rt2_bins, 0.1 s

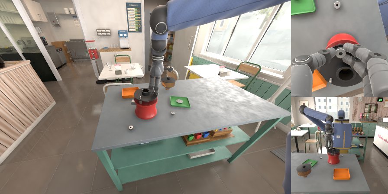R 658 -143 1023, 0 0 -100, -89 46 0, 15, tips 0 -20 177, 15 18 178, -15 18 178. Camera 143 -15 1335, 82 -10 -57, -12 -99 0

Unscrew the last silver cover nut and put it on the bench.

0 128 128 128 128 128 128 255 128 129 127 128 128 128 128 128 128
